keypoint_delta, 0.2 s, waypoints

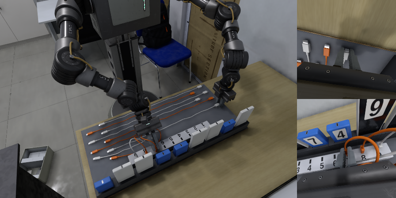R -3 712 370, 33 63 -70, -91 1 -42, 8. L 351 757 645, -1 100 1, 42 1 -91, 15. Base. Camera 1529, -3 74 67, 100 5 0

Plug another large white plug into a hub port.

R501498498509504508487504498 L501501498493501513506501487
